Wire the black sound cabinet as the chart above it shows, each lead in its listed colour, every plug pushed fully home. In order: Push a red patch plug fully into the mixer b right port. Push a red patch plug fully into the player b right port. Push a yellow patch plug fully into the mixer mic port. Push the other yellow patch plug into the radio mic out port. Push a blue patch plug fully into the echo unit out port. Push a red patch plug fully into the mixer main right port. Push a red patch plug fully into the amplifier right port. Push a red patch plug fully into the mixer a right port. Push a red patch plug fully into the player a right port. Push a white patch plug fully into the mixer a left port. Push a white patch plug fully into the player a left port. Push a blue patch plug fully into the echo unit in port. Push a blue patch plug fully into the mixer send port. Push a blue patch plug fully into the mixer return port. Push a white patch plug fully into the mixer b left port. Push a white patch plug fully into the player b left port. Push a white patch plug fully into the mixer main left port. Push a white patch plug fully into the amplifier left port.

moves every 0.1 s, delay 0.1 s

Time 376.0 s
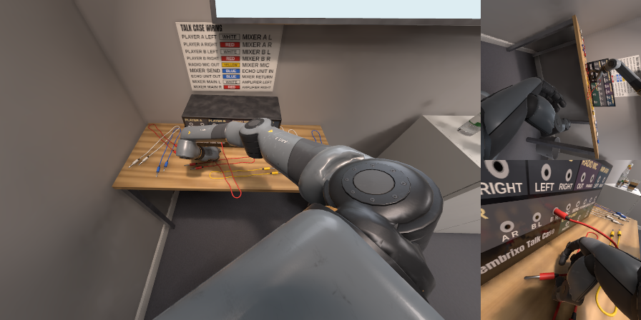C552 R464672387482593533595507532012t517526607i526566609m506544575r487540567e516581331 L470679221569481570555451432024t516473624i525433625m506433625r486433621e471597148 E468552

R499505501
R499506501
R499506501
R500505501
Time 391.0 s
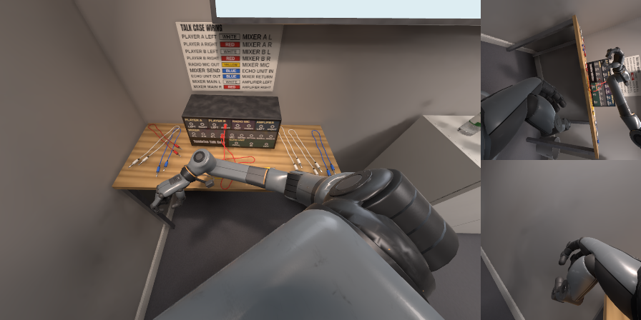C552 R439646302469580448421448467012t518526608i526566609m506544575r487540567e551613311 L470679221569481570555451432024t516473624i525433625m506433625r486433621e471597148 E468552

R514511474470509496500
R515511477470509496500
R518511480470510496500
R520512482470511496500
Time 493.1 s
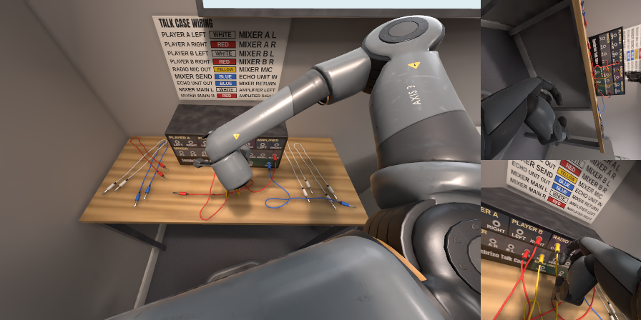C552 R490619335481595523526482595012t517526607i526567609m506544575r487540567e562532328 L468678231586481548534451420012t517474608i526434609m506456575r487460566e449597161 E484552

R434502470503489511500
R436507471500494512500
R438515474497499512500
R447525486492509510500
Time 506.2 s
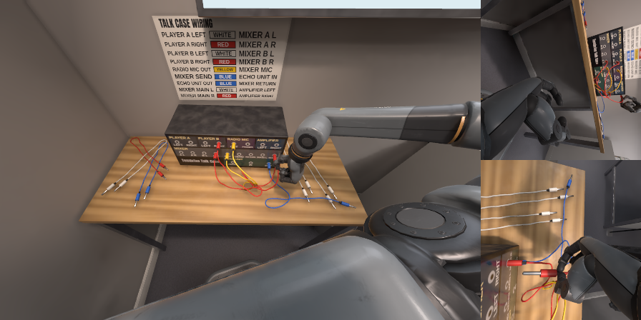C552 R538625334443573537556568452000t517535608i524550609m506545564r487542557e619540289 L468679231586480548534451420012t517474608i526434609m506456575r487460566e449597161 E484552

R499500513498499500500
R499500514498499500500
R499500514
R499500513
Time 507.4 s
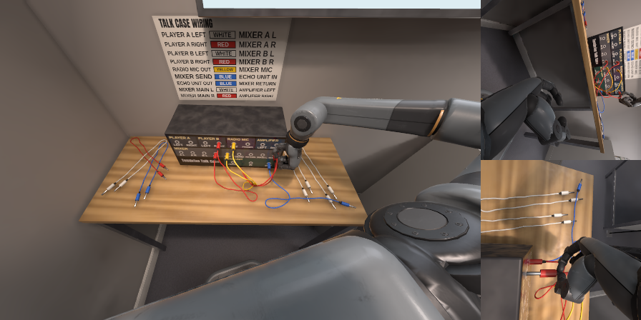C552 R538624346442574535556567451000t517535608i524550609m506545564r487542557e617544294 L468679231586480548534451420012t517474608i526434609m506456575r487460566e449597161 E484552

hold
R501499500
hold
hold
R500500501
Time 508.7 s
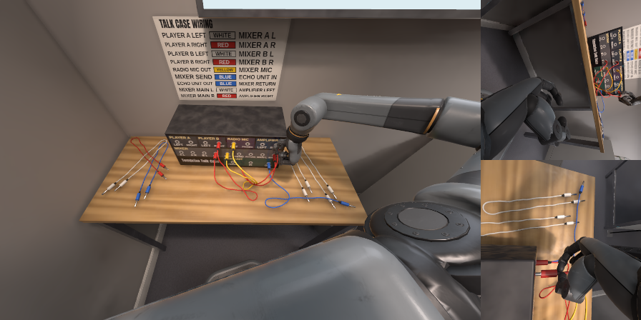C552 R539623351443574535556567451000t515536607i524551609m506545564r487542557e616546297 L468679231586480548534451419012t517474608i526434609m506456575r487460566e449597162 E484552

R500500514i499488492m500500499
R500500512
R500499509
R500499509
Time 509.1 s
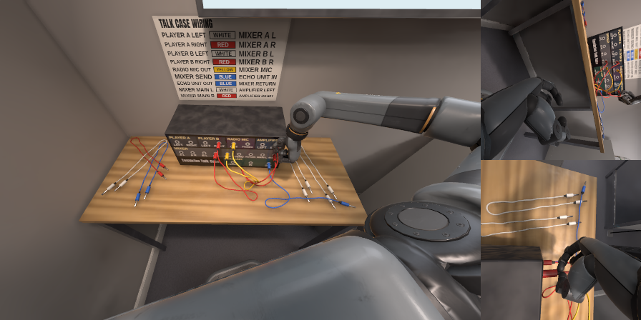C552 R539623353443574535556567451000t515537607i524551609m506545563r486543556e616546297 L468679231586480548534451420012t517474608i526434609m506456575r487460566e449597161 E484552

R500500510
R500500511
R500500512
R500500513502501500500
R500500514
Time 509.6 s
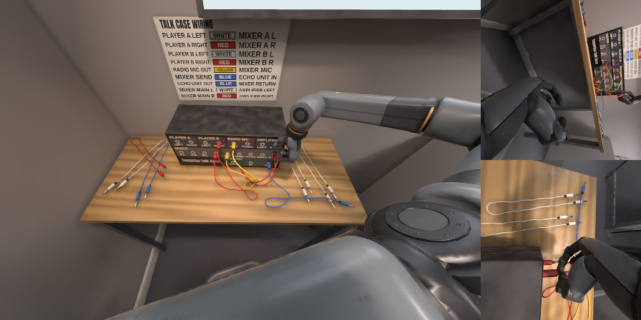C552 R539623354443574535556567451000t515537607i524551609m506545563r486543556e616547298 L468679231586480548534451419012t517474608i526434609m506456575r487460566e449598162 E484552

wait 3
R500500515
R500500515502501500500
hold
hold
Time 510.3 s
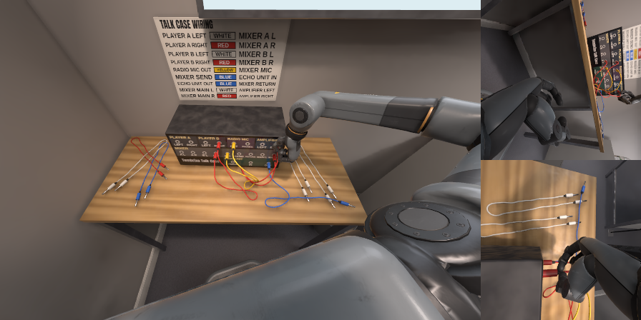C552 R539623354444574537556567451000t515538607i524552609m506545563r486543556e616547299 L468679232586480548534451419012t517474608i526434609m506456575r487460566e449598162 E484552

R500502501
R500501498t503505497i500493495m500499503r500499502
R499501498t502496500i501506499m500498507r500499505
Rt502491501i501514500m500501508r500497508
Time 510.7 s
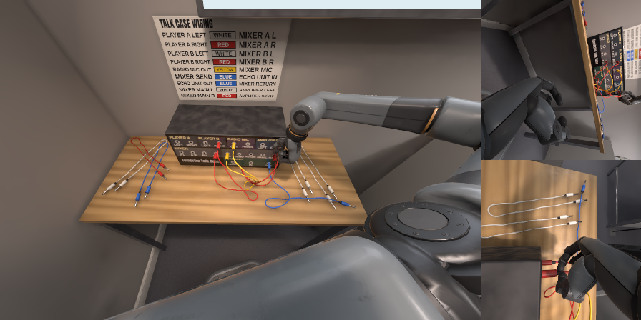C552 R539623352444573538555568451000t515537607i524551609m506545563r486543556e616546296 L468679231586481548534451420012t517474608i526434609m506456575r487460566e449597161 E484552

Rt502489502i502516501m500500509r500499506
R502499499t501491501i501511501r500499505
R508492496t500496500i500504500r500500504
R513484491
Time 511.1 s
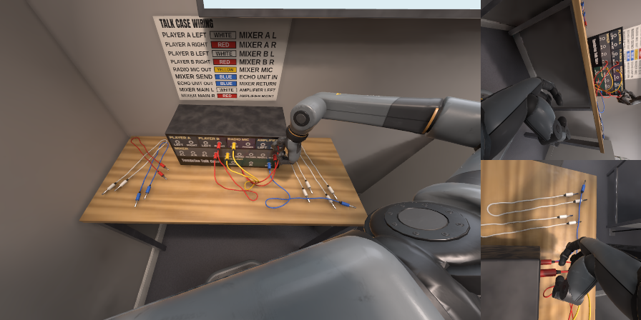C552 R540623352444573538555568451012t518526608i526567609m506544574r487541565e617544294 L468679231586480548534451420012t517474608i526434609m506456575r487460566e449597161 E484552

R515478479
R514477468
R512477461
R505480458499498501500
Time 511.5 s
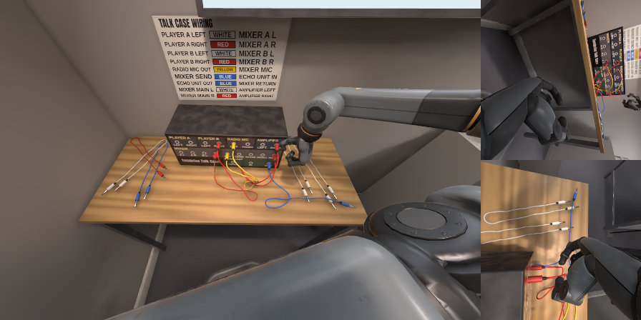C552 R546614342444573538555568452013t517526608i526567609m506544575r487541567e620530280 L468679231586480548534451420012t517474608i526434609m506456575r487460566e449597161 E484552

R483495457496495503500
R462510456492491506500
R452515454490489507500
R452512451489490508500
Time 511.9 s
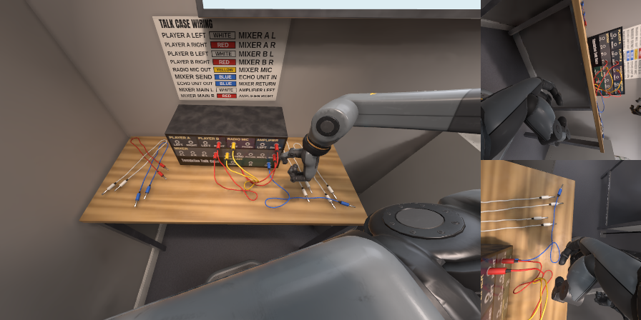C552 R539612325438572530556568452013t517526608i526567609m506544575r487541567e620527279 L468679231586480548534451420012t517474608i526434609m506456575r487460566e449597161 E484552

R454506446488492509500
R457501444487495510500
R462497450485499509500
R468495460483504508500e497539517
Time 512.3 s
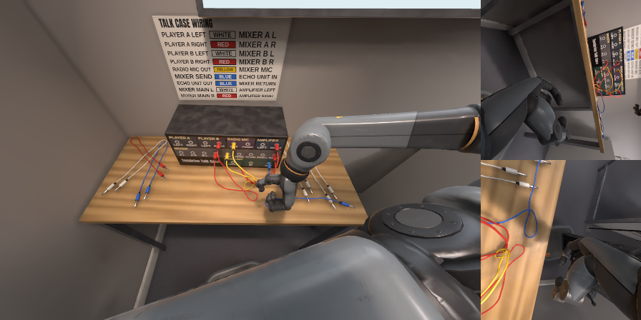C552 R517615298426566508552565445013t517526608i526567609m506544575r487541567e618543292 L468679231586480548534451420012t517474608i526434609m506456575r487460566e449597161 E484552

R472492467482508508500e497551508
R475488469478512507500e498551502
R478485470475515506500e497544497
R483483474474516504500e500538490
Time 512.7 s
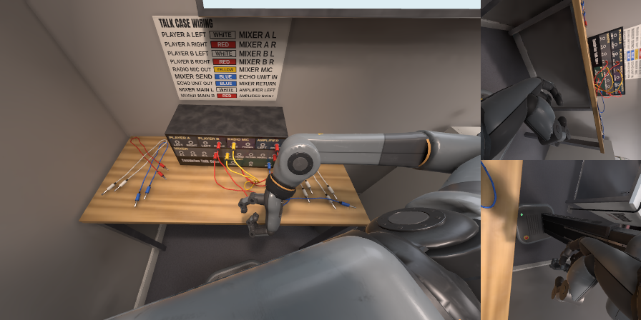C552 R506611284420560501539553424013t517526608i526567609m506544575r487541567e617559294 L468679231586481548534451420012t517474608i526434609m506456575r487460566e449597160 E484552

R488482479473516502500e501535485
R493482483472516500500e501529482
R496483486472515499500e502528478
R498483488472515498500e503524476
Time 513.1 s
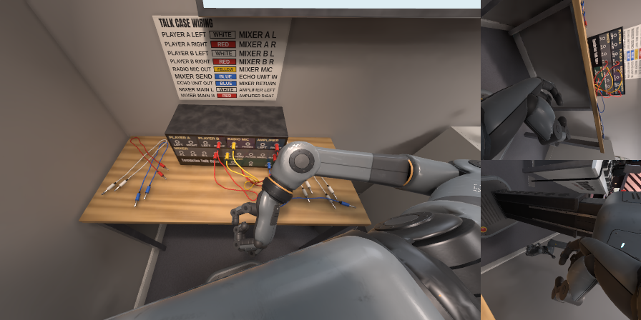C552 R500603275419558497516518403013t517526608i526567609m506544575r487541567e618574289 L468678231586480548534451420012t517474608i526434609m506456575r487460566e449597161 E484552

R501484492472514497500e503519475
R503487498472514496500e504512475
R504491504473514495500
R505496511473514494500
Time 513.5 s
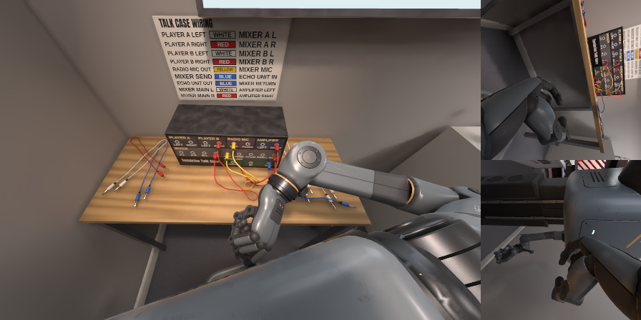C552 R501596272421560489491471405013t517526608i526567609m506544575r487541567e620582276 L468679231586480548534451420012t517474608i526434609m506456575r487460566e449597161 E484552

R507500515473514493500
R509503518473514493500
R510506518473513494500
R512509519472513494500
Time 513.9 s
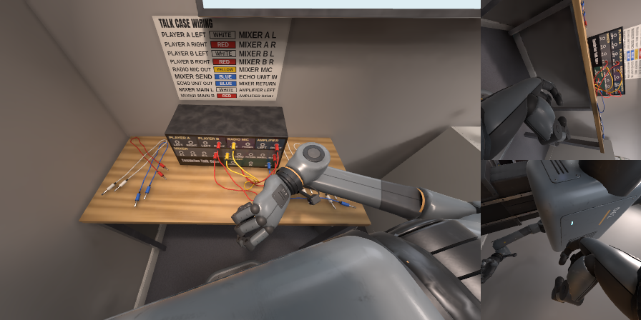C552 R504595277424562481471441424013t517526608i526567609m506544575r487541567e622581270 L468679231586480548534451420012t517474608i526434609m506456575r487460566e449597161 E484552

R513510519472513494500
R515513520472513494500
R517515519472513495500
R519518518472513495500
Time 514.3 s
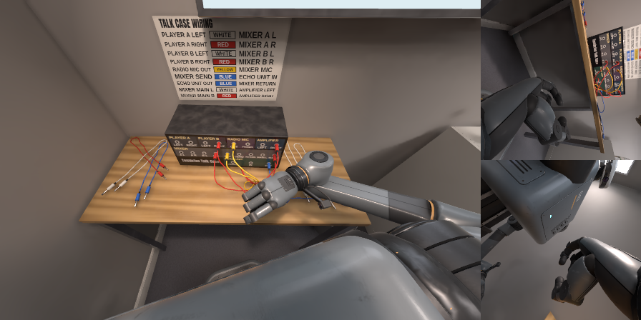C552 R510600285425559470453420462013t517526608i526567609m506544575r487541567e625579263 L468679231586480548534451420012t517474608i526434609m506456575r487460566e449597161 E484552

R521520517472513496500
R522523516472512496500e501500482
R524526514471512497500
R525528512471512497500
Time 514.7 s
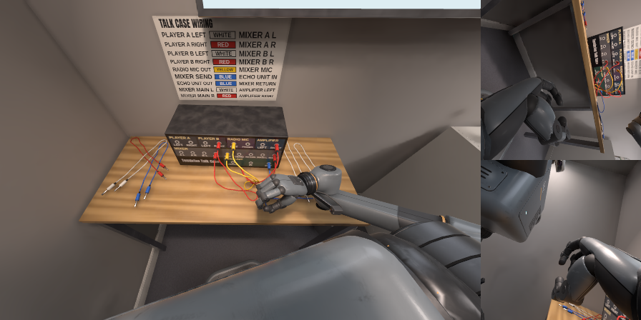C552 R519608293422549461445417508013t517526608i526567609m506544575r487541567e626578255 L468679231586480548534451420012t517474608i526434609m506456575r487460566e449597161 E484552

R526531509472512498500
R527534505472513498500
R528537502471513498500
R528538498471512499500
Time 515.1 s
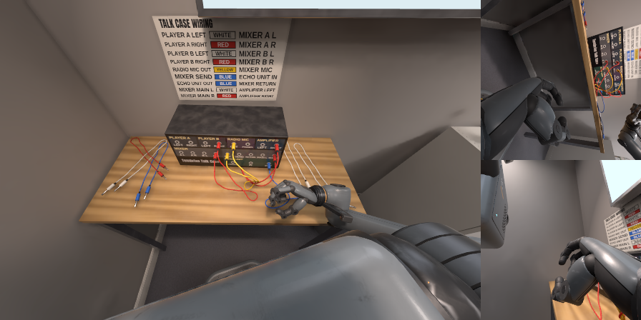C552 R531623297415532458449435556013t517526608i526567609m506544575r487541567e626577247 L468679231586481548534451420012t517474608i526434609m506456575r487460566e449597161 E484552

R528541493471512500500
R527543487471512501500
R525546481471512501500
R522547475472512501500
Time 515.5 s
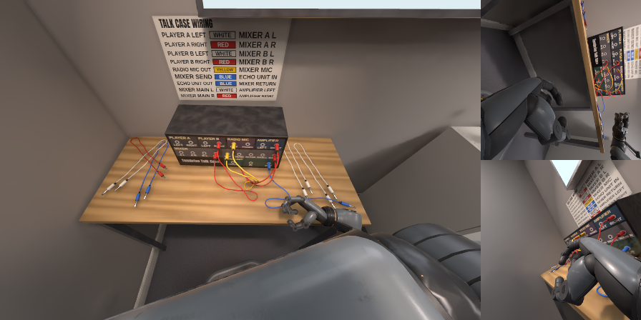C552 R542638294408516463460463584013t517526608i526567609m506544575r487541567e625579242 L468679231586481548534451420012t517474608i526434609m506456575r487460566e449597161 E484552

R517548469471512502500
R510549461471511503500
R503549454471509503500
R494547449472508504500
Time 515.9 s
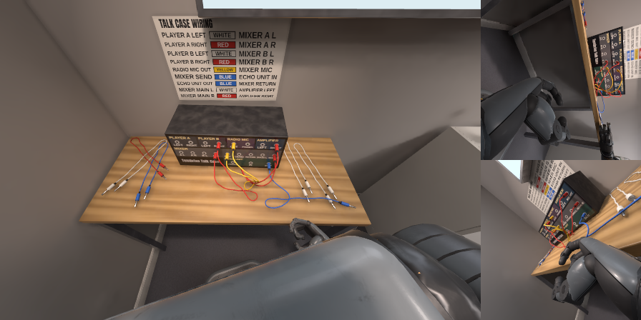C552 R549658281403499477477502597013t517526608i526567609m506544575r487541567e621584234 L468679231586481548534451420012t517474608i526434609m506456575r487460566e449597161 E484552

R485541449475506504500
R478533453479504504500
R476525461483502504500
R479517470488500504500
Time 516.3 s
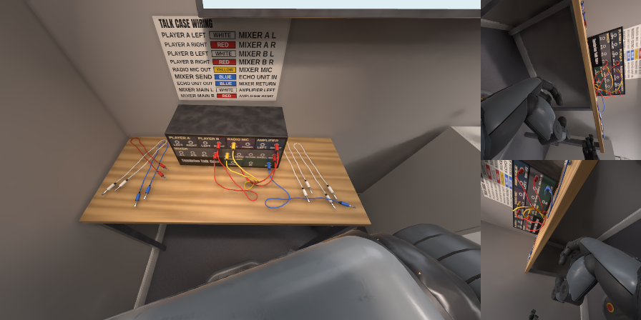C552 R544675260402486490485537592013t517526608i526567609m506544575r487541567e613593226 L468679231586481548534451420012t517474608i526434609m506456575r487460566e449597161 E484552

R484510479492500503500
R491505490
hold
R500500500500499499500
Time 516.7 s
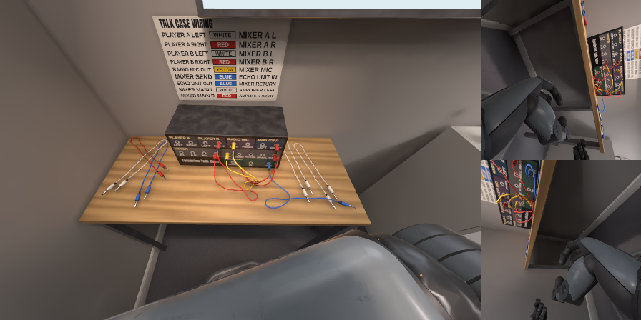C552 R537680250402480493484548586013t517526608i526567609m506544575r487541567e609597223 L468679231586481548534451420012t517474608i526434609m506456575r487460566e449597161 E484552

hold
hold
hold
R498498502501500501500e496501494
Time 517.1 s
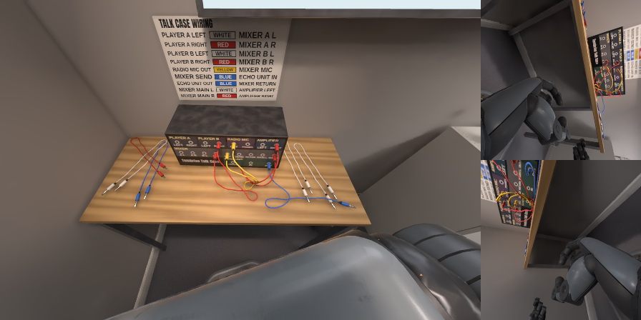C552 R537680250402480492483548586013t517526608i526567609m506544575r487541567e609597223 L468679231586480548534451420012t517474608i526434609m506456575r487460566e449598161 E484552

R495496505502500502500e491502487
R493494507502500503500e485503481
R493493507502500503500e480504477
R497495505e476503473
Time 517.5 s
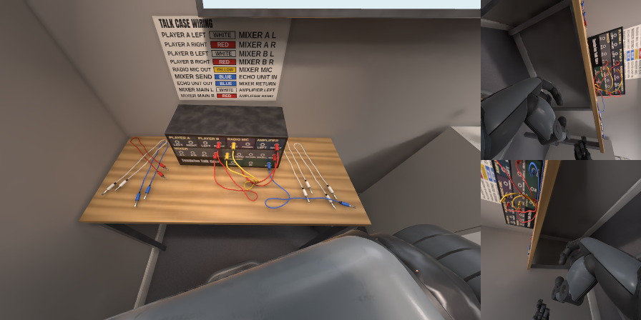C552 R535678252403477492482546587013t517526608i526567609m506544575r487541567e605598219 L468679231586481548534451420012t517474608i526434609m506456575r487460566e449598161 E484552

R502498502500500499500e475501472
R506501498498500498500e475500475
R507504495497501497500e479499480
R506504495497501497500e485498487
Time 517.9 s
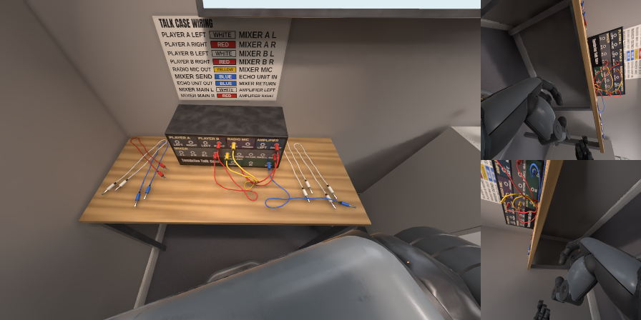C552 R536678253403479492483547587013t517526608i526567609m506544575r487541567e595598207 L468679231586480548534451420012t517474608i526434609m506456575r487460566e449597161 E484552

R503502497e492499493
R501501499499500500500
hold
hold
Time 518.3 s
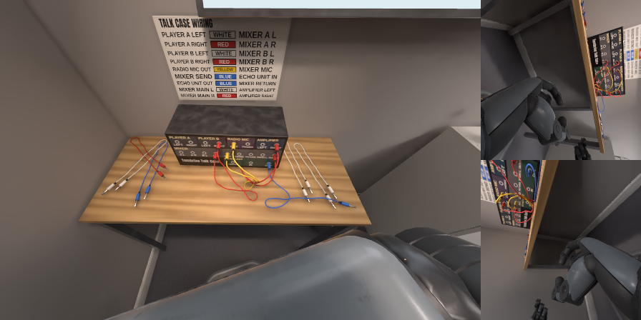C552 R537679252402481493484549586013t517526608i526567609m506544575r487541567e591597204 L468678231586480548534451420012t517474608i526434609m506456575r487460566e449597161 E484552

B500500495
B499500483
B499500464
B499500447
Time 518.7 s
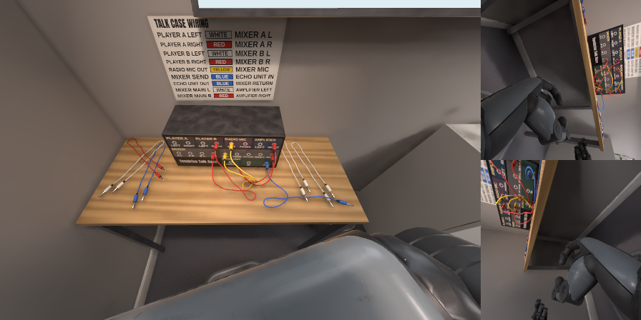C552 R537679252402481493484549586013t517526608i526567609m506544575r487541567e591597205 L468678231586480548534451420012t517474608i526434609m506456575r487460566e450597160 E484552

B498500437
L500500501 B498500436
B498500439
B498500448
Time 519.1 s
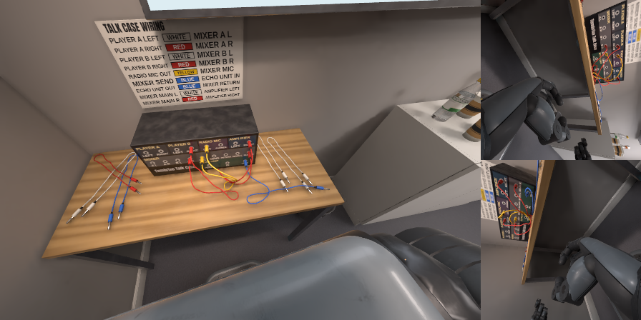C552 R537679252402481493484549586013t517526608i526567609m506544575r487541567e591597204 L468678231586480548534451420012t517474608i526434609m506456575r487460566e449597161 E484552

B499500463
B499500482
hold
L500500499
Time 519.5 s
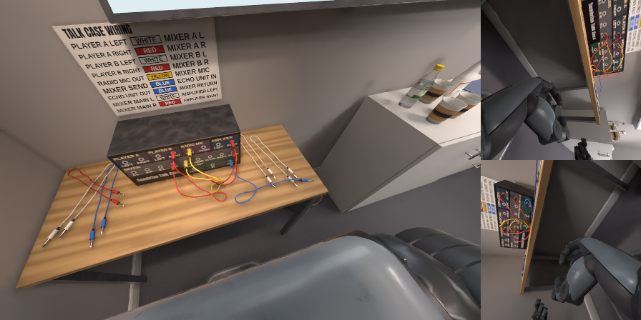C552 R537679252402481493484549586013t517526608i526567609m506544575r487541567e591597204 L468678231586480548534451420012t517474608i526434609m506456575r487460566e449597161 E484552

hold
hold
hold
hold
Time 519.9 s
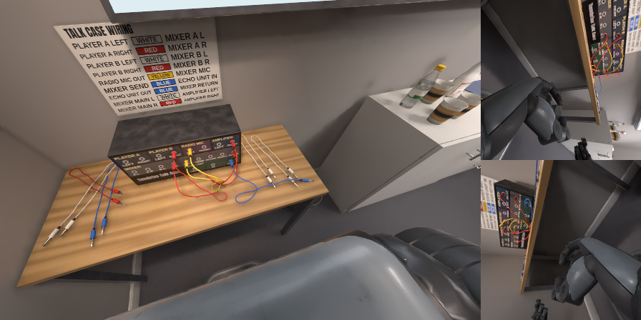C552 R537679252402481493484549586013t517526608i526567609m506544575r487541567e591597204 L468679231586480548534451420012t517474608i526434609m506456575r487460566e449597161 E484552

E512500
E536500
E561500
E571500
E558500
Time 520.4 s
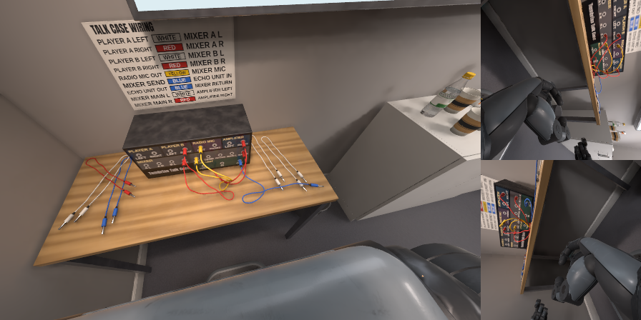C552 R539679248402481504494549587013t517526608i526567609m506544575r487541567e587597194 L468679235591480537524451416012t517474608i526434609m506456575r487460566e441597168 E490552

hold
hold
hold
hold
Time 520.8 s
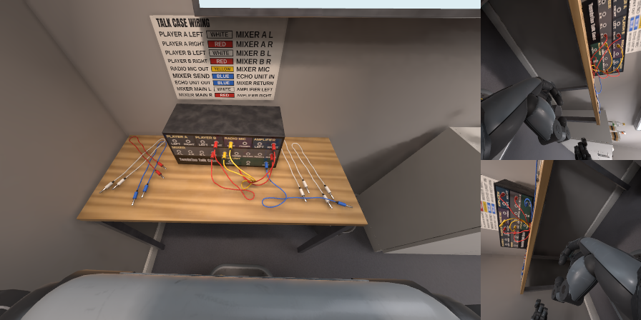C552 R541679241405481524511549586013t517526608i526567609m506544575r487541567e578597178 L469679242596480519507451413012t517474608i526434609m506456575r487460566e429597182 E502552

hold
hold
L498499502
L487494510503502501500
L473488520507505503500
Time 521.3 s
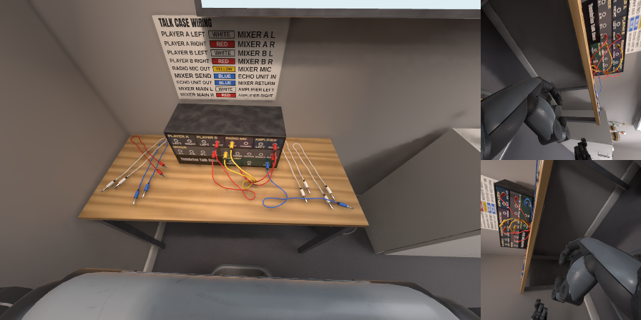C552 R541679241405480524512549586013t517526608i526567609m506544575r487541567e577597178 L467677244597481517506453412012t517474608i526434609m506456575r487460566e427597183 E502552

L461480533510509505500
L457473543512511506500
L458466551515514506500
L464462556516517507500e462499532
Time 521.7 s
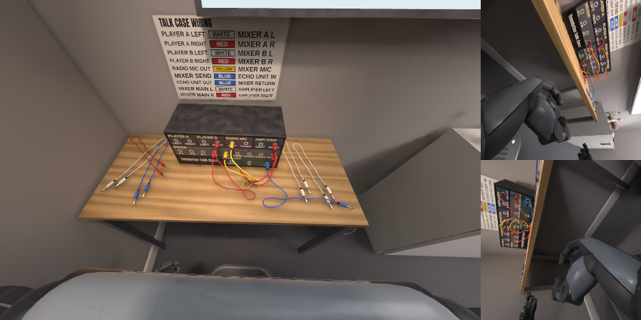C552 R541679241405481524512549586013t517526608i526567609m506544575r487541567e578597178 L452669258599487502497466406012t517474608i526434609m506456575r487460566e417596188 E502552

L472457560516519508500
L480454562516520509500
L489452562517521510500
L495451562517522512500e469494553
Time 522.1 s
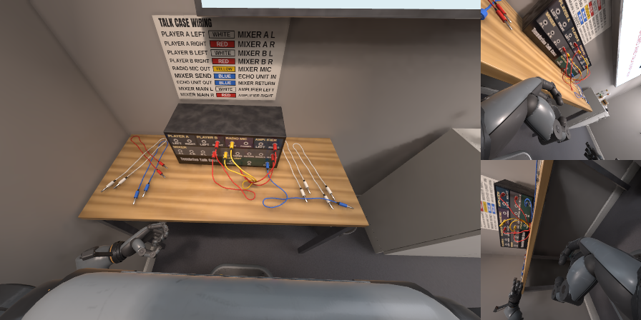C552 R541679241405481524512549586013t517526608i526567609m506544575r487541567e578597178 L440648285594506467468490406012t517474608i526434609m506456575r487460566e396594209 E502552

L500452562516521516500e473490556
L502456561515518520500e477486558
L498463561515514523500
L491471560515509526500
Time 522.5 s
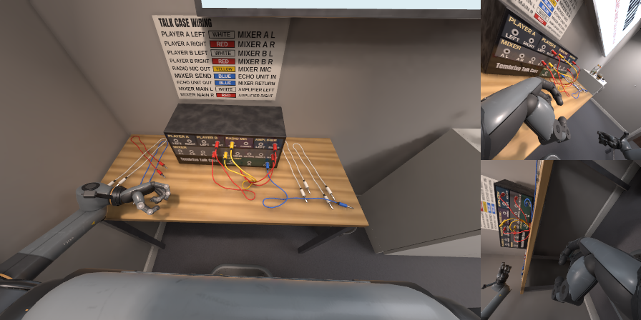C552 R541679241405481524512549586013t517526608i526567609m506544575r487541567e578597178 L439631311575540448444497417012t517474608i526434609m506456575r487460566e385589234 E502552

L481478560515502528500
L474486559514496528500
L466493560514490526500
L461499559513487525500e499486523
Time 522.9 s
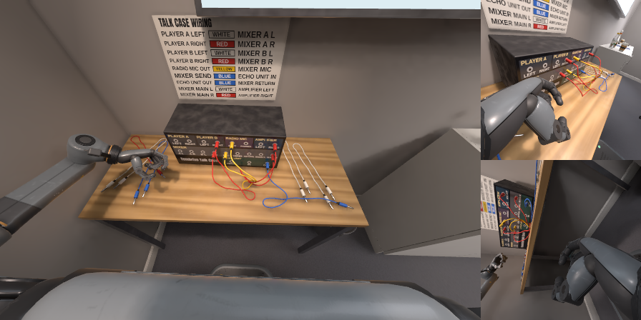C552 R541679241405480524512549586013t517526608i526567609m506544575r487541567e578598178 L427626338552576461449492414012t517474608i526434609m506456575r487460566e381578251 E502552

L457506557512484523500
L456512555511481520500
L456519549510479517500
L459523542508479513500
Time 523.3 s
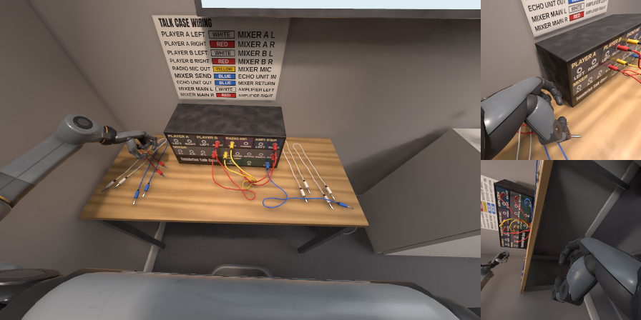C552 R541679241405481524512549586013t517526608i526567609m506544575r487541567e578598178 L410629360535592483471493405012t517474608i526434609m506456575r487460566e382575258 E502552

L474518525505486508500
L491511508
L500520499
L501532498
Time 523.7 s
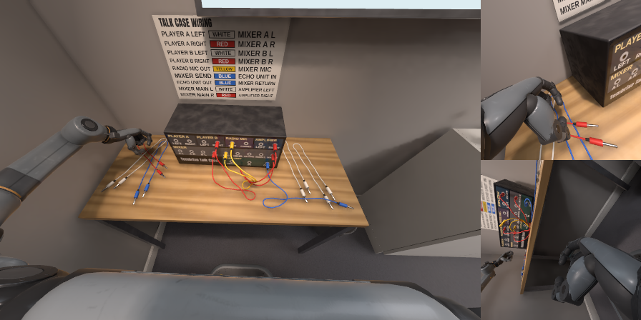C552 R541679241405481524512549586013t517526608i526567609m506544575r487541567e578598178 L401636369528596493487497401012t517474608i526434609m506456575r487460566e384576263 E502552

L501536499
L500531500
L500525500
L501518499
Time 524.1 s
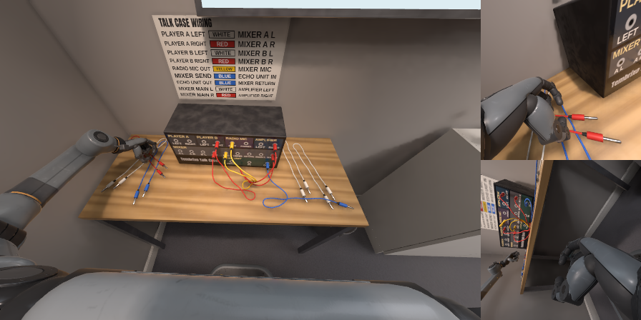C552 R541679241405481524512549586013t517526608i526567609m506544575r487541567e578598178 L401650369528596493487497401012t517474608i526434609m506456575r487460566e387583264 E502552

L501509499
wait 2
L500500500
hold
L501502501
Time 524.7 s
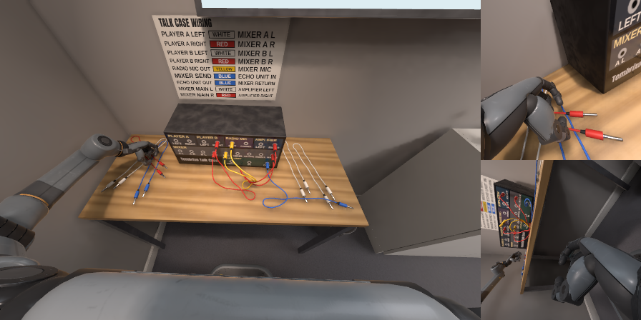C552 R541679241405481524512549586013t517526608i526567609m506544575r487541567e578598178 L401654369528596493487497401012t517474608i526434609m506456575r487460566e388585264 E502552

L501504502
L502505503
L502505503
L502505502
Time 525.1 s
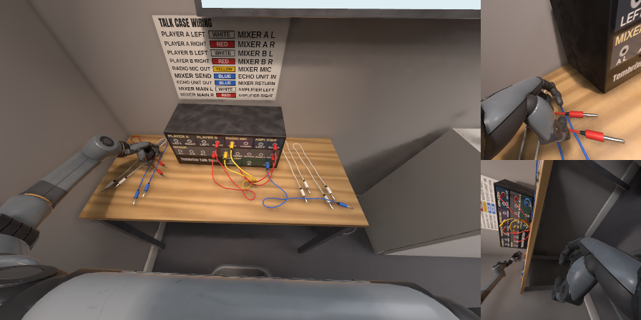C552 R541679241405481524512549586013t517526608i526567609m506544575r487541567e578598178 L402655370528596493487497401012t517474608i526434609m506456575r487460566e389586265 E502552

L502505502
L502505502
L502505502500501500500
L502505502
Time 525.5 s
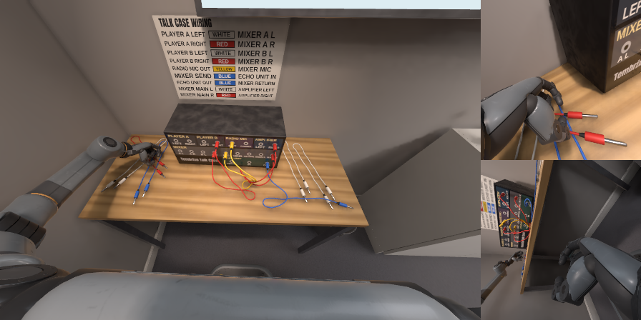C552 R541679241405481524512549586013t517526608i526567609m506544575r487541567e578598178 L403658370528596493487497401012t517474608i526434609m506456575r487460566e390588267 E502552

L501505502
L501505502
L502505502
L502505502
